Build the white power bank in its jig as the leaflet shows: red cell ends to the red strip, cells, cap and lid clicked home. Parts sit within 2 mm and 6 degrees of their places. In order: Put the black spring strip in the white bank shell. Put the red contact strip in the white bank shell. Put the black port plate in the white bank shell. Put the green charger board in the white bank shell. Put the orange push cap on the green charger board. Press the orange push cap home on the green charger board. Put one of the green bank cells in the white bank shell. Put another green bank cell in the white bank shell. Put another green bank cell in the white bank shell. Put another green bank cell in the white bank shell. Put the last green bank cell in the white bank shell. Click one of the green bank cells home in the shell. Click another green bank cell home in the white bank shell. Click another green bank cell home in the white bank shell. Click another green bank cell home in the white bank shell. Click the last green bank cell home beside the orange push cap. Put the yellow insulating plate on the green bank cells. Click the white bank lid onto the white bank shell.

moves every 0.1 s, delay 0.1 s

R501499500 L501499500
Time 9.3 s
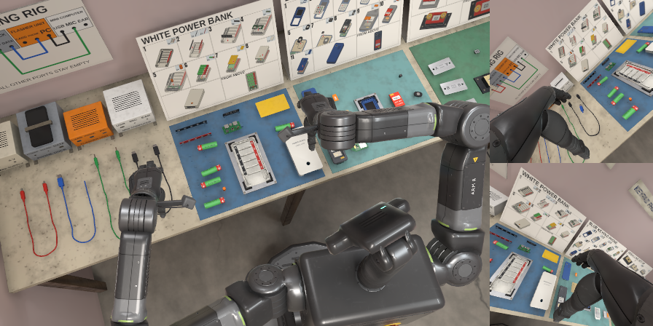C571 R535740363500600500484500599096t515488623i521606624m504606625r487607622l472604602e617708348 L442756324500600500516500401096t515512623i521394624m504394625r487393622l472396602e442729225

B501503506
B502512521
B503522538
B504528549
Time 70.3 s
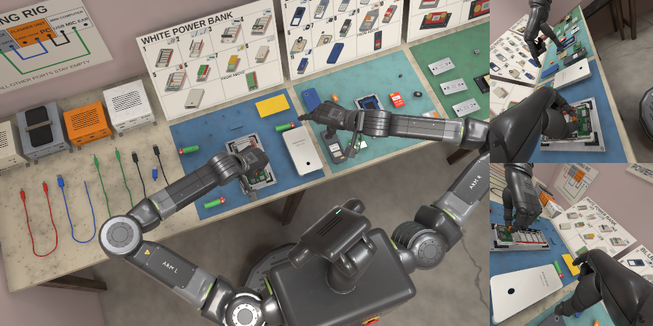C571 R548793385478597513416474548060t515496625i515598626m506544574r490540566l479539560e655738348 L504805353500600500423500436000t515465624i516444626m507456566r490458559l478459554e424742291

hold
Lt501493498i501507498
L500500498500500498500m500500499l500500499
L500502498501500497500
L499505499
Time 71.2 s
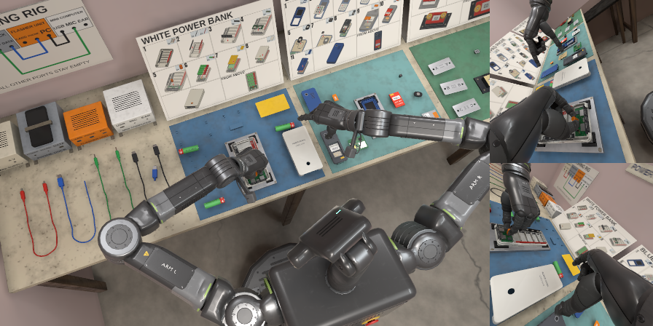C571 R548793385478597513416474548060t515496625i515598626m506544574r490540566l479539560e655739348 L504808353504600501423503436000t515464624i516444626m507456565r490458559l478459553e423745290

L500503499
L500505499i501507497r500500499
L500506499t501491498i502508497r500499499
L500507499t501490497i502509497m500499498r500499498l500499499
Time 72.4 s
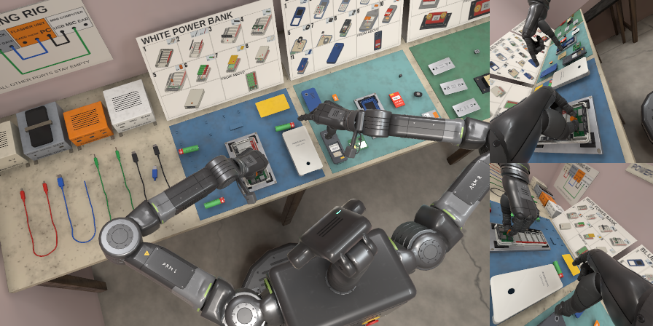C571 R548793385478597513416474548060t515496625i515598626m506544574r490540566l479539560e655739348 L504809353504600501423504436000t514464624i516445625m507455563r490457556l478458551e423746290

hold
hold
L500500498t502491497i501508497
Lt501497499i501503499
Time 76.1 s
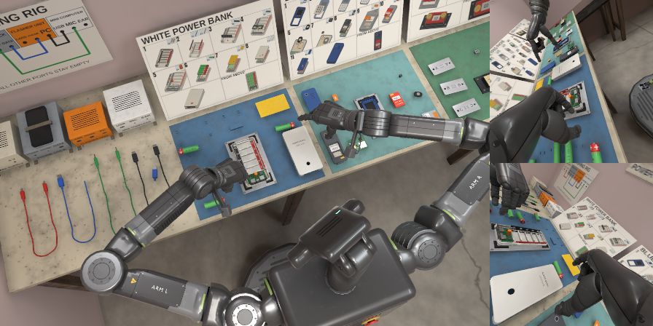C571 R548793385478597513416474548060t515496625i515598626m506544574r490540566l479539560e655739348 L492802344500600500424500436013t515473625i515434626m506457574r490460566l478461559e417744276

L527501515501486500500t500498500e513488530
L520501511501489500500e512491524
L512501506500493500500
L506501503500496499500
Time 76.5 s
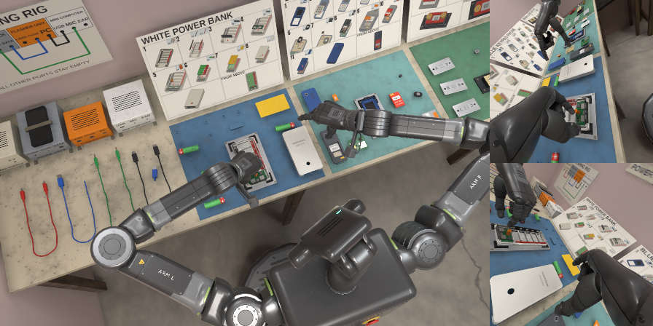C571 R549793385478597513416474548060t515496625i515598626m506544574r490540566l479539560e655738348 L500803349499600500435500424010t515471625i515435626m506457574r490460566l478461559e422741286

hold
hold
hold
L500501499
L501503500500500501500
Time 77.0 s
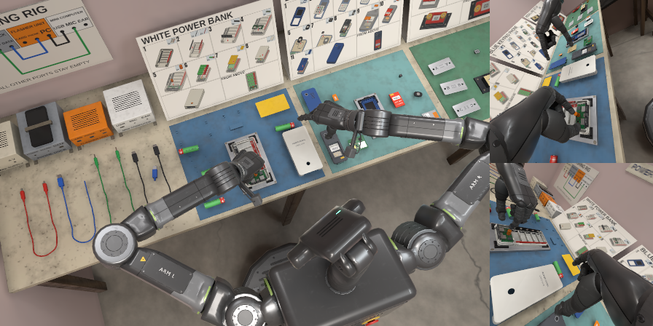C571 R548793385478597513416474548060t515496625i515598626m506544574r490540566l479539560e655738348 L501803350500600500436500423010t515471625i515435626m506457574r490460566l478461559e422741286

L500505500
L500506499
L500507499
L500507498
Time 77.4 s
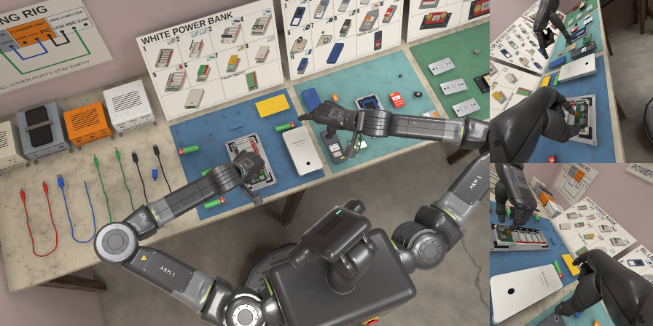C571 R549793385477597513416474548060t515496625i515598626m506544574r490540566l479539560e655738348 L501805350500600501436500423010t515471625i515435626m506457574r490460566l478461559e422742287

L499507498i500500499
L498506498i499500499
L498501498
L498495498i499499500
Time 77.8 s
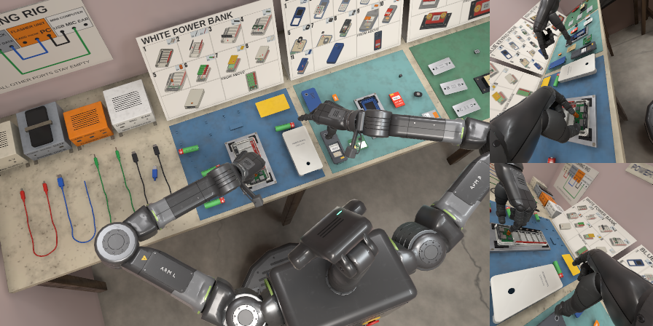C571 R549793385477597513416474548060t515496625i515598626m506544574r490540566l479539560e655738348 L502806350500600501436501424010t515471625i515436625m506456574r490460566l478461559e422742287

L499492498
L500490498
hold
hold
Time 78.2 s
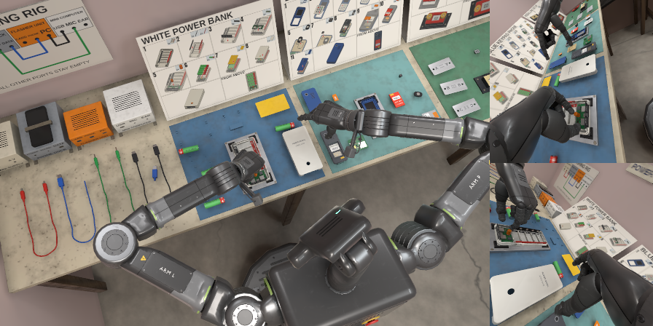C571 R548793385478597513416474548060t515496625i515598626m506544574r490540566l479539560e655738348 L501803350500600500436500423010t515471625i515435625m506456574r490460566l478461559e422741287

Li500500501
hold
hold
Lt504498500i500497500m500500501
Lt528486497i499481501m499499514r500501505l500500501
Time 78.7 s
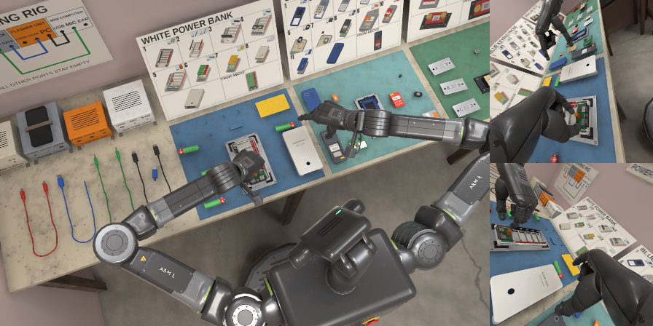C571 R548793385477597513416474548060t515496625i515598626m506544574r490540566l479539560e655738348 L501803350499600500436500423010t516471625i515434626m506457575r490460566l478461559e422741287

Lt547467484i500448491m498470546r498491535l499500516
Lt546451468i508436479m497418543r494449554l492479540
Lt521443457i509449477m499399515r493405532l483435537
Lt495453461i509474483m500423486r493405497l482420510
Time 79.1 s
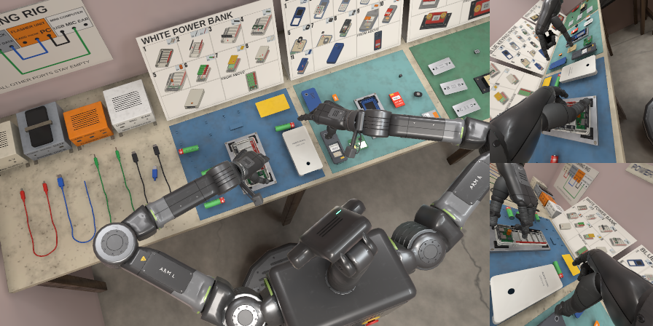C571 R548793385478597513416474548060t515496625i515598626m506544574r490540566l479539560e655738348 L501803350499600500436500423031t571424596i521371610m503384625r484414621l473440600e422741287

Lt488473479i506489491m501467482r498442477l487443490
Lt492492495i502499500m501493494l497480489
Lt498507507i495521516m500521513r501504503
Lt494522513i491555527m499569515r502544521l502517510
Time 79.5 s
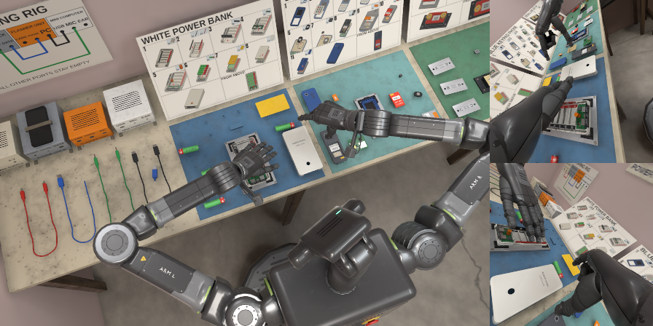C571 R548793385478597513416474548060t515496625i515598626m506544574r490540566l479539560e655738348 L501803350499600500436500423023t559400577i524366607m504357611r482358600l460384592e422741287

Lt483535512i492578520m501597482r506589505l511559506
Lt470544501i497568506m502578455r507590466l516574478
Lt472536494m503536454r506557450l513555459
Lt480524493l508521465
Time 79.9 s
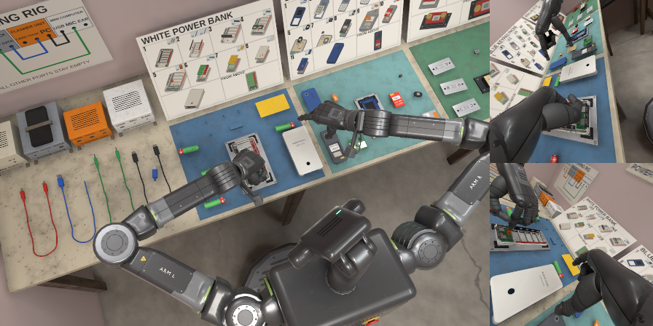C571 R548793385477597513416474548060t515496625i515598626m506544574r490540566l479539560e655738348 L501803350499600500436500423000t529448584i517449626m506456579r490459576l476461570e422741287

Lt491510497m500501492l504502484
Lt495503497i500502500r500501494l502500494
Lt497502498i500502500m500500499r500500495
L500499500501500499500t498502499i500502499l500500498
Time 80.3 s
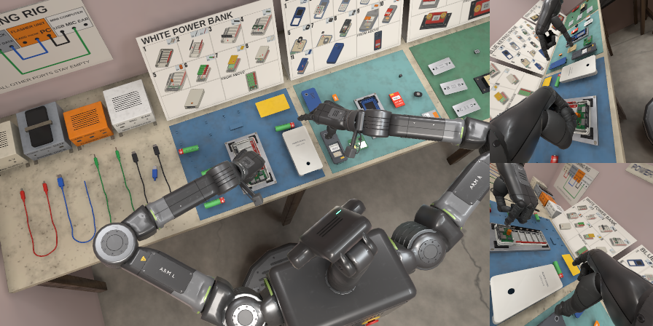C571 R548793385477597513416474548060t515496625i515598626m506544574r490540566l479539560e655738348 L501803350499600500436500423000t521455581i517451625m506457574r490460567l478461560e422741287

L500499500503500497500t499501499
L500499500505500495500
L500500500508500493500
L500500501510500491500
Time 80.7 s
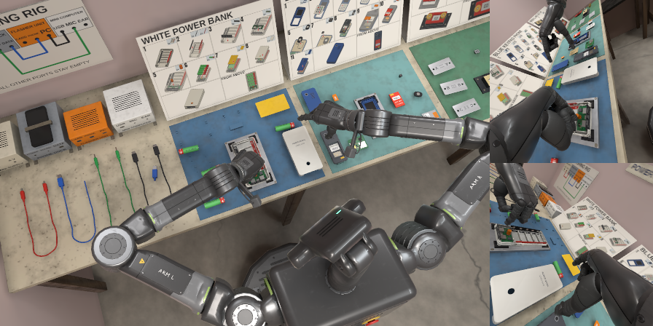C571 R548793385477597513416474548060t515496625i515598626m506544574r490540566l479539560e655738348 L502803351507599509436511424000t521456580i517452624m506457574r490460566l478462559e420744283

L501501501511500491500
L501503501510500492500
L501503501507500494500
L500502500504500496500
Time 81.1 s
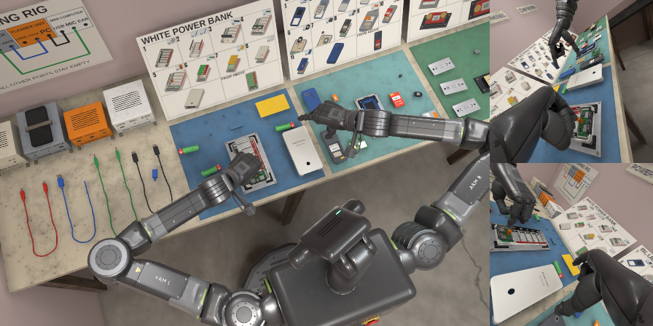C571 R548793385478597513416474548060t515496625i515598626m506544574r490540566l479539560e655738348 L502804352516597520438525426000t521456580i517452624m506457574r490460566l478462559e418750278

L500502500
L500504500
L500505500
L500505499
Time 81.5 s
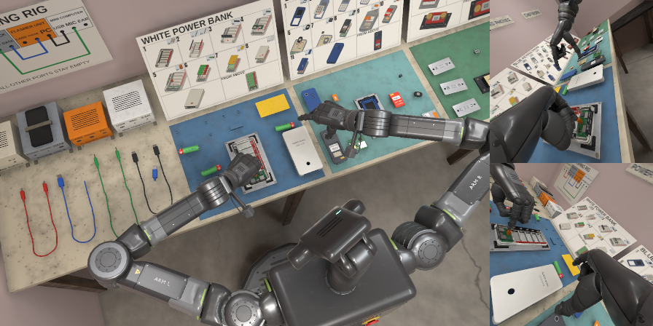C571 R548793385478597513416474548060t515496625i515598626m506544574r490540566l479539560e655738348 L502806352518596521438527426000t521456580i517452624m506457574r490460566l478462559e417752277

L501505499
L500506499i499497501
L500507500
L499508500
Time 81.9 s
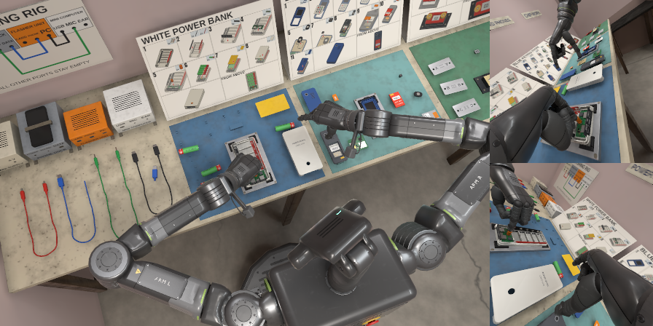C571 R548793385477597513416474548060t515496625i515598626m506544574r490540566l479539560e655738348 L503806352518596522438528427000t521456580i517451625m506457574r490460566l478462559e417753278

L500509499i500498501
L499509499
Li500499500
Li500502499
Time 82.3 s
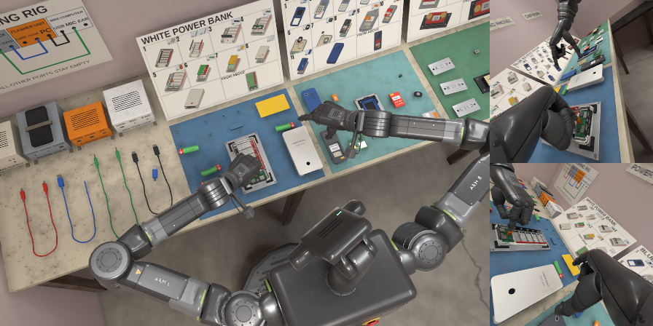C571 R548793385478597513416474548060t515496625i515598626m506544574r490540566l479539560e655738348 L503806352519596522438529427000t521456580i517452625m506457574r490460566l478462559e417753277

Li500502499
Li500503499
L499509499
L499508499
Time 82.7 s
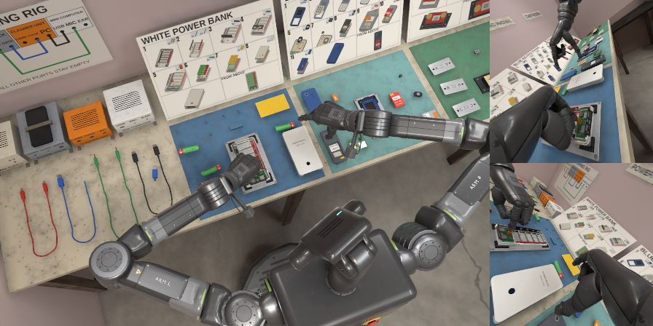C571 R549793385477597513416474548060t515496625i515598626m506544574r490540566l479539560e655738348 L503806353519596522438529427000t521456580i517453624m506457574r490460566l478462559e417753278

L499505498i500502499e500498502
L498501498i500503499e500494501
L498497498i500502499
L499493498
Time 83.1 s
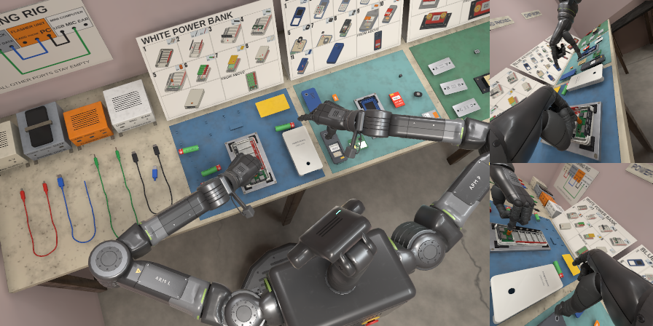C571 R548793385477597513416474548060t515496625i515598626m506544574r490540566l479539560e655739348 L502806353518596521438528426000t521456580i517454624m506457574r490460566l478462559e417751278

L499491497i500503499
L499490497499500502500i500498501
L497491497496500504500i500497501
L497491497493500506500
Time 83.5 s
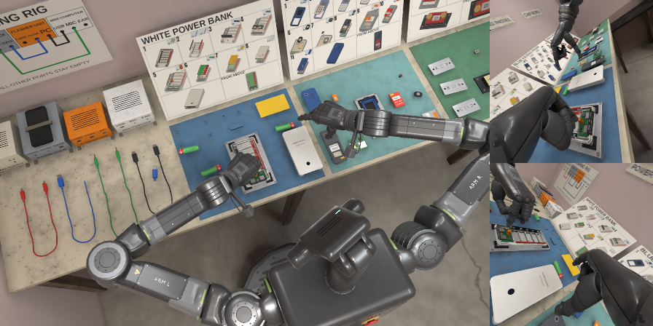C571 R548793385477597513416474548060t515496625i515598626m506544574r490540566l479539560e655739348 L502803352516597519438524426000t521456580i518454624m506457574r490460566l478462559e418748278

L496494496492500506500
L496497496493500506500i499498501
L496499496495500505500i499498501
L498499498497500503500
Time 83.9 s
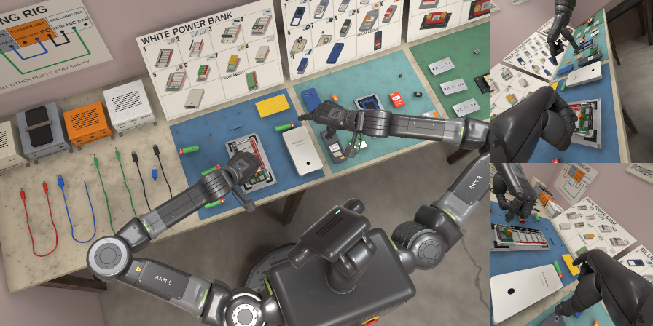C571 R548793385478597513416474548060t515496625i515598626m506544574r490540566l479539560e655739348 L500801350507599509436512424000t521456580i517453624m506457574r490460566l478462559e419744280

hold
hold
hold
Lt500500506i499490503
Lt498508530i498474505
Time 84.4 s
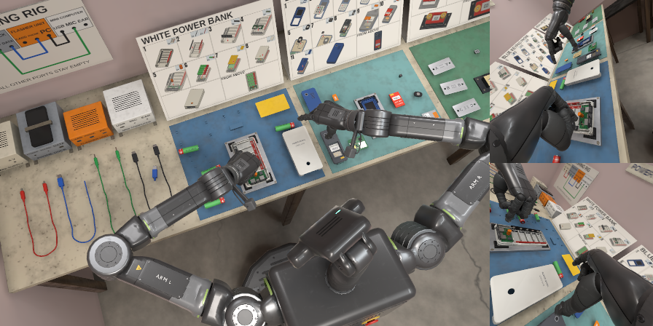C571 R548793385478597513416474548060t515496625i515598626m506544574r490540566l479539560e655739348 L500801350507599508436511424000t521456581i517451625m506457574r490460566l478462559e419743280

Lt495533543i497455502
Lt495551535i499457498l501500500
Lt496546516i500466495
Lt499528501
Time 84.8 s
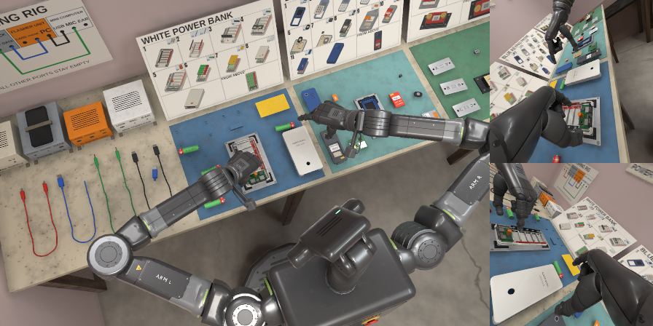C571 R548793385478597513416474548060t515496625i515598626m506544574r490540566l479539560e655739348 L500801350507599508436511424056t516500625i515402626m506456574r490460566l478462559e419743280

Lt499511498
Lt500505498
Lt500496501i500503501l500499500
L501499500499502501500t500489501i500508502
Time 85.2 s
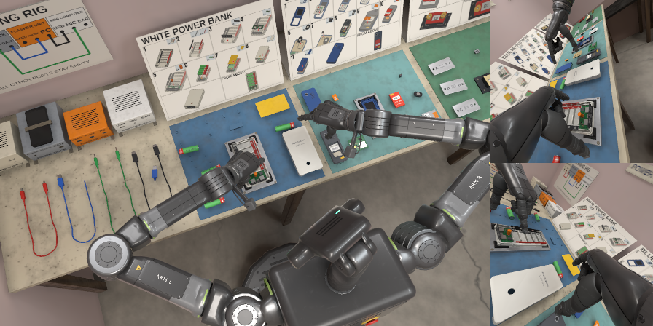C571 R548793385478597513416474548060t515496625i515598626m506544574r490540566l479539560e655739348 L500801350507599508436511424070t515511623i515395624m506456574r490460566l479461559e419743280

L502499501498505501500t500484501i500511501
L504499502498507502500i500512500
L505499502498508502500t500490500i500511500
L505499502498509503500t500489500i500512500
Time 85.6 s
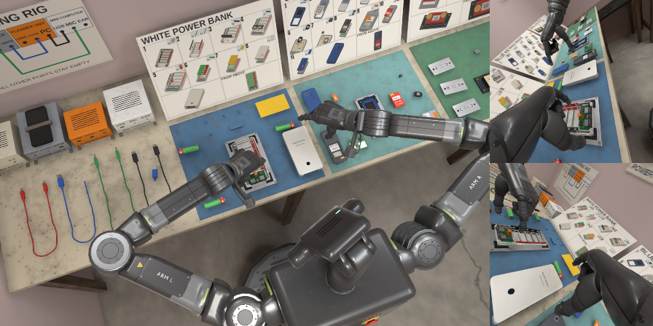C571 R548793385478597513416474548060t515496625i515598626m506544574r490540566l479539560e655739348 L501801351505600505430507429046t515494625i515410625m506456574r490460566l478461559e421742284

L505499503498509503500t500486500i500513500
L505500503497509503500t500488500i500512500
L505500503497508502500t500491500i500512500e506498512
L504502502498507502500t500492500i500512500e506496510
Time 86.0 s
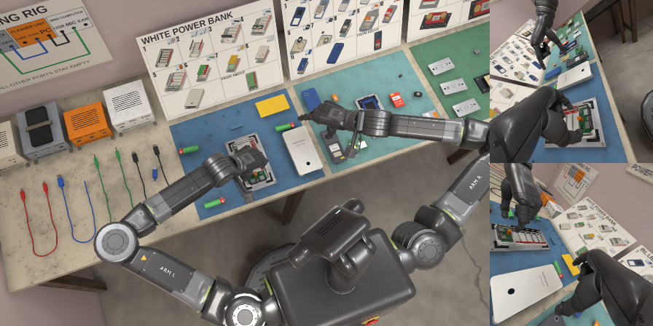C571 R548793385478597513416474548060t515496625i515598626m506544574r490540566l479539560e655739348 L503802352502600501421502438024t515480625i515425625m506456574r490460566l478461559e423742289

L503503501499505502500t500491500i500511500e504500508
L502503500500503501500t500497500i500505500
Lt500496500i500504500
L500500499500501500500t500497499i500504499
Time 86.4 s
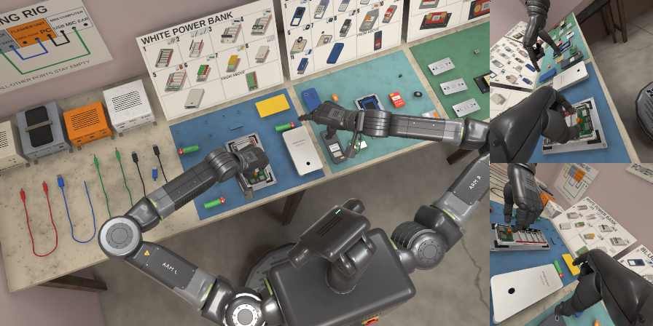C571 R548793385477597513416474548060t515496625i515598626m506544574r490540566l479539560e655739348 L503803353500600500418500442013t515474625i515434626m506457574r490460566l478461559e424742291

L500502499t500489497i501511497m500500498r500500498l501500499
L500504499t500498499i500502499m500500499r499500500l501500500
L500506499t501493498i501506498m500500498r500500499l500500499
L500505499t500504502i499494502m500500501r500500501l500500501
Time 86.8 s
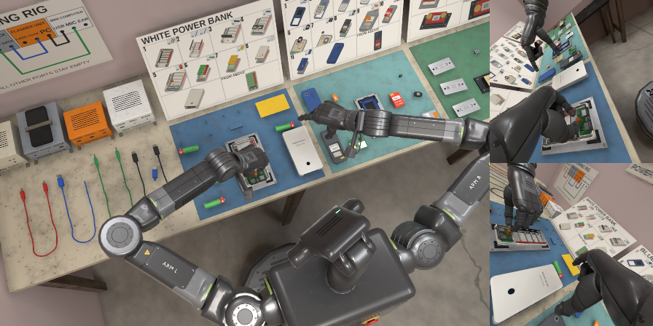C571 R548793385477597513416474548060t515496625i515598626m506544574r490540566l479539560e655739348 L503805353500600499418499443002t516466623i516442623m506456573r490460565l479461559e424743291

L500503499t500499500i500500501l500501500
Lt499504502i499494502l500500501
hold
hold
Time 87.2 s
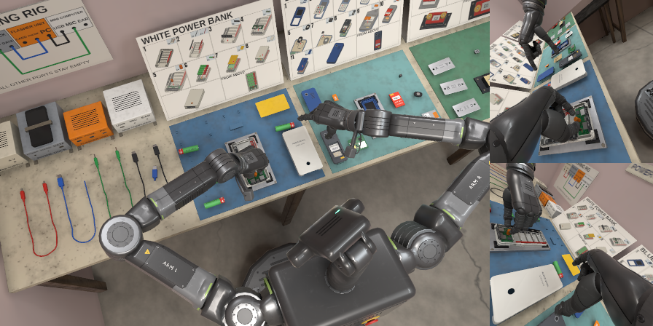C571 R548793385477597513416474548060t515496625i515598626m506544574r490540566l479539560e655739348 L503806353500600499418499443008t515470625i515436626m506456574r490460566l478461560e424743291

Lt500501500
hold
L500500499
L500501499501500500500
L500502499
L500504499
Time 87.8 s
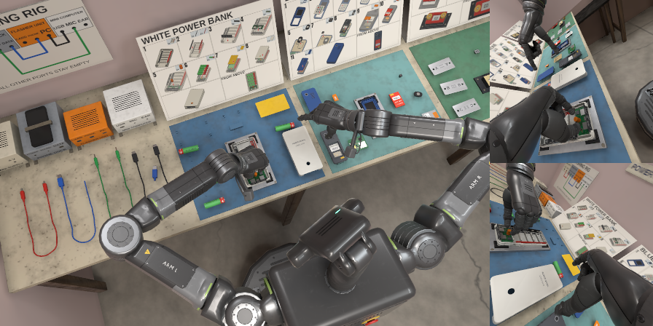C571 R548793385477597513416474548060t515496625i515598626m506544574r490540566l479539560e655739348 L504806353500600500418500443009t515470625i515436626m506456574r490460566l478461560e424744291

L500504499
L500503499
L500501499
hold
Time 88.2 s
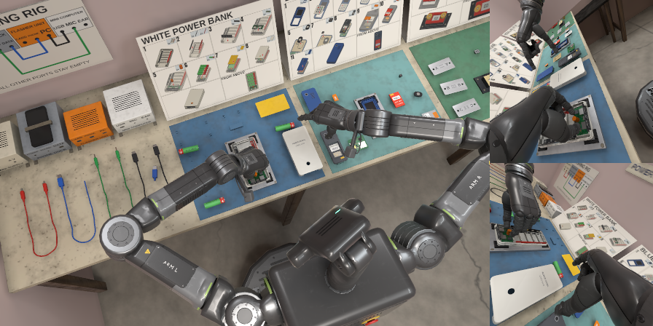C571 R548793385477597513416474548060t515496625i515598626m506544574r490540566l479539560e655739348 L503808353500600500418500443009t515470625i515436626m506456574r490460566l478461560e424744292

hold
hold
Lt500494500i500506500
hold
Lt500494500i501506500
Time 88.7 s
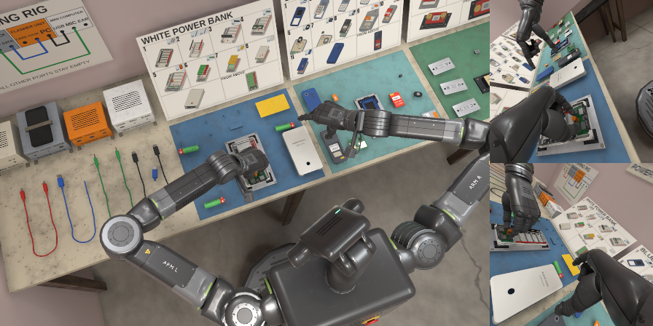C571 R548793385477597513416474548060t515496625i515598626m506544574r490540566l479539560e655739348 L504808353500600500418500443002t515466625i516441626m506456574r490460566l478461560e424744292

Lt500495500i501506500
Lt500497500
Lt501494498i501507498l501500499
Lt501488496i502512495m500500497r500500497l501500497
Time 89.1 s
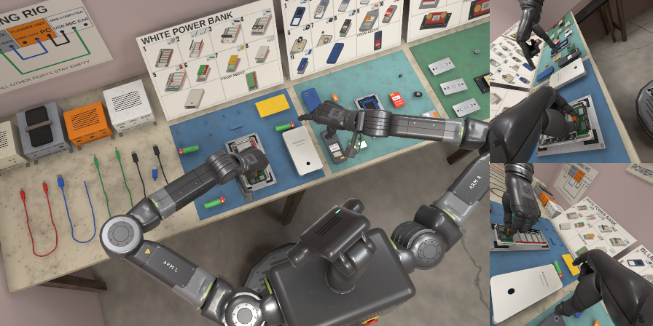C571 R548793385477597513416474548060t515496625i515598626m506544574r490540566l479539560e655739348 L504808353500600500418500443000t515464625i516443626m506456574r490460566l479461559e424744292

Lt502484494i503516493
Lt502484494m500500497r500500497
L500498499t502483494i502516494m500500497r500500497l500500497
L500497499m500500497
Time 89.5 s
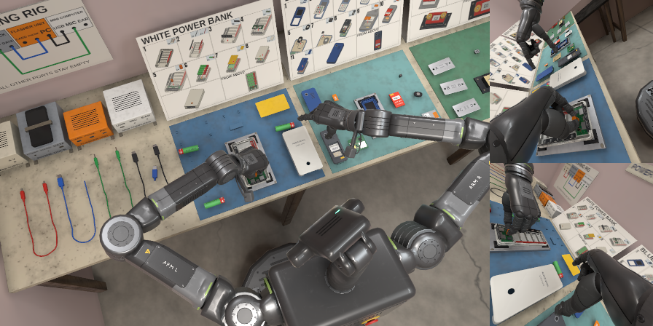C571 R548793385477597513416474548060t515496625i515598626m506544574r490540566l479539560e655739348 L504808353500600500418500443000t515463624i517444626m506456570r490460562l479461556e424744292

L500495499m500500497r500500497
Lt503484494m500500497r500500497l501499498
hold
Lm500500497r500499498l500499498
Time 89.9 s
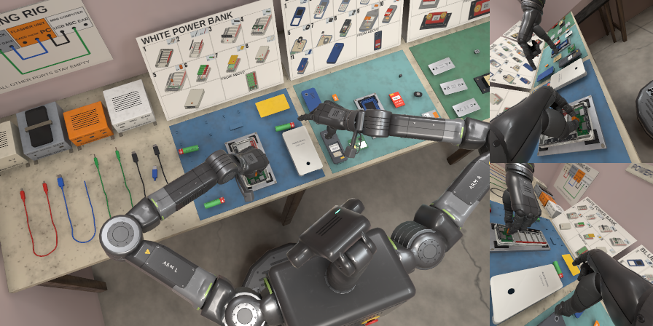C571 R548793385477597513416474548060t515496625i515598626m506544574r490540566l479539560e655739348 L504807353500600500418500443000t514463624i516444626m506456567r491460559l479460553e424744291

hold
Lm500500497r499499498l500499498
L499498499
L499497499
L500495499m500499499r500498499l500499499
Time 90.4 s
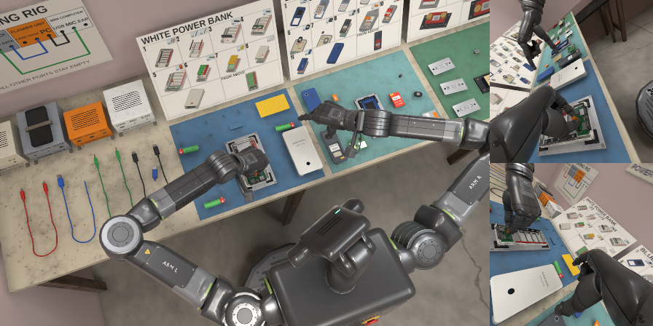C571 R548793385477597513416474548060t515496625i515598626m506544574r490540566l479539560e655739348 L503807353500600500418500443000t514463624i516444626m507456564r490459557l479459551e424744291

L500491499501499499500
L500487499e500493497
L500488499
L500492499501500500500
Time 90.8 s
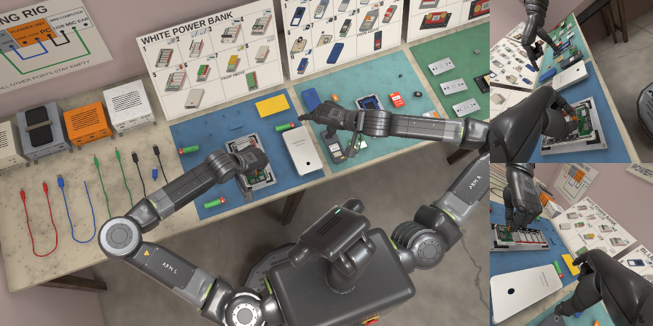C571 R548793385477597513416474548060t515496625i515598626m506544574r490540566l479539560e655738348 L503803353501600501418501442000t514463624i516444626m507455563r490457556l478458551e424742290

hold
hold
hold
L499500499501500498500
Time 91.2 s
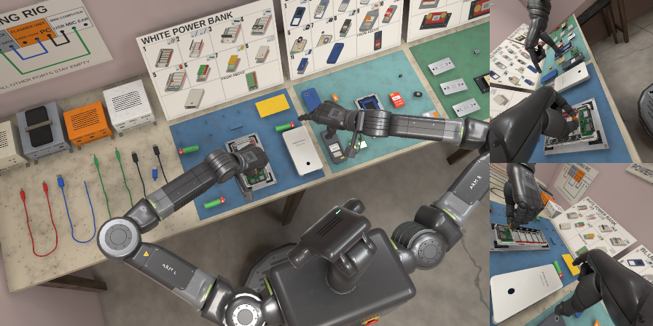C571 R548793385478597513416474548060t515496625i515598626m506544574r490540566l479539560e655739348 L503802353501600502418502442000t514463624i516444626m507455563r490457556l478458551e424741290

L499501499501500497500t504484494
L499505499
L500509499500501498500
L500511499
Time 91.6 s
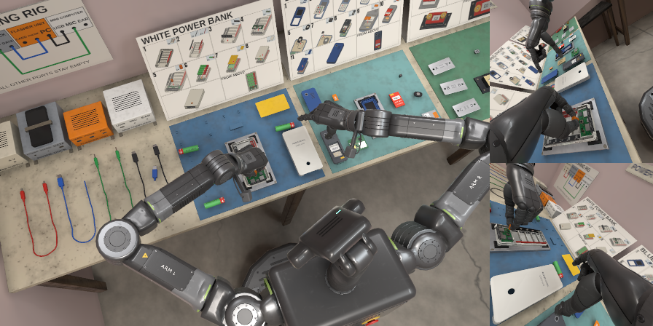C571 R548793385477597513416474548060t515496625i515598626m506544574r490540566l479539560e655738348 L503805353504600502418505443000t515463624i516444626m507455563r490457556l478458551e423744289

L500510499
L500507499
L500504499
L500503499
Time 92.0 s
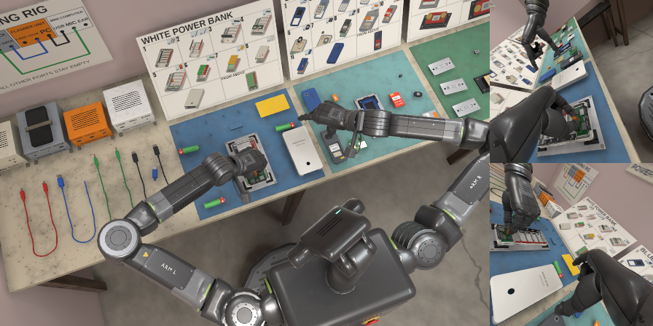C571 R548793385478597513416474548060t515496625i515598626m506544574r490540566l479539560e655739348 L503808353504600502418505443000t516463624i516444626m507455563r490457556l478458551e423746289

L500503499
L500504499
L500505499
L500506498
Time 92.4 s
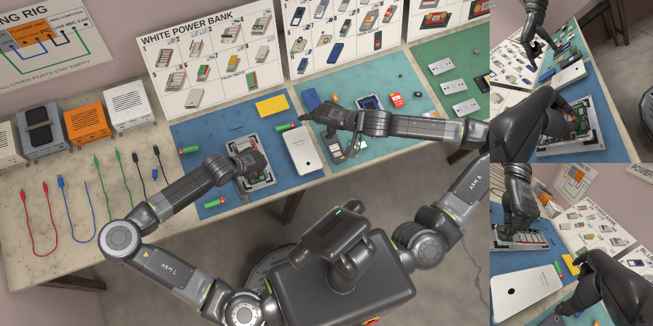C571 R548793385477597513416474548060t515496625i515598626m506544574r490540566l479539560e655738348 L503809353505600502418505443000t516463624i516444626m507455563r490457556l478458551e423747289

L500507498
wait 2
L500504499
L500502499
L500501499
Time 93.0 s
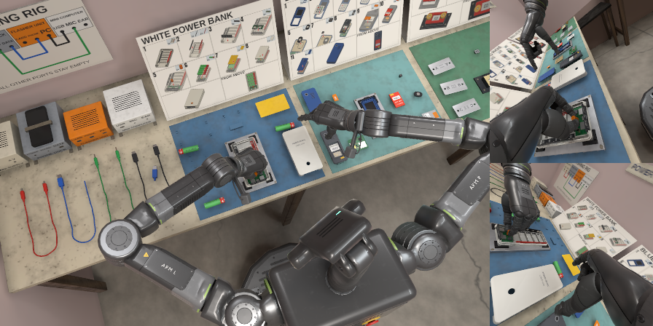C571 R548793385478597513416474548060t515496625i515598626m506544574r490540566l479539560e655739348 L504809353505600503418505443000t516463624i516444626m507455563r490457556l478458551e423747290

L500499498
hold
hold
Lt501488496i502513495
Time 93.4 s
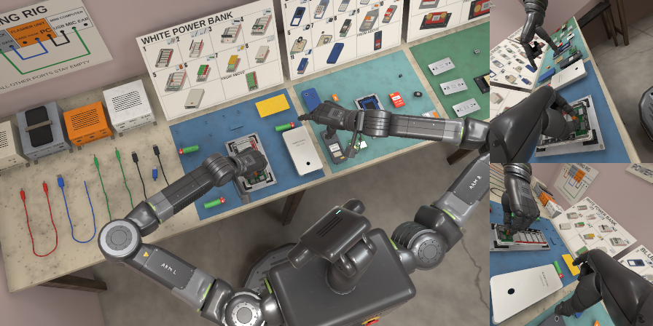C571 R548793385478597513416474548060t515496625i515598626m506544574r490540566l479539560e655739348 L504809353504600502418505443000t516463624i516444626m507455563r490457556l478458551e423747290

L500501499t501496499i501504499
Lt500501500i500499500
L500500499
L499497498t500501500i499498500
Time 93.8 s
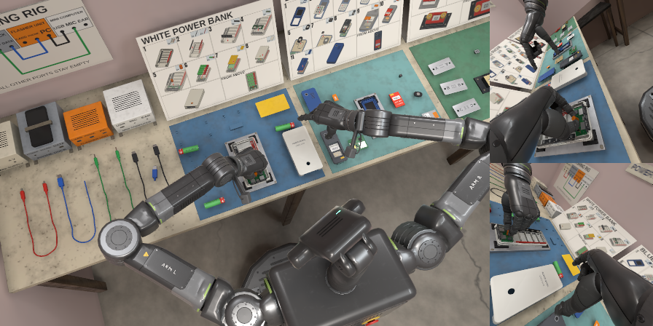C571 R548793385477597513416474548060t515496625i515598626m506544574r490540566l479539560e655739348 L504809353504600502418505443001t515465624i516442626m507455563r490457556l478458551e423747290

L499492498t500502500i499498500e500494499
L497487497t500506500i499493500m500500502r500501502l500501501e499491496
L494485495500501501500t500511500i499488499m500499504r500503503
L485489489500504501500t500516500i500485499m500502507r500502506l501502505
